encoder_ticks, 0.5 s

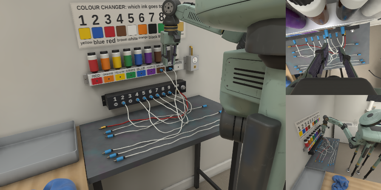R joints 60 114 -65 87 107 -107 45, 733 -97 281, 18 -3 -98, -17 -99 0, 30. Torso joints 584. Base. Camera -10 360 416, 88 -35 -33, -40 -91 -8
2729,3344,1310,3038,3266,832,2559,30,584,0,0,2048

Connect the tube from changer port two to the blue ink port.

2833,3353,1299,3025,3261,813,2687,30,583,0,0,2048
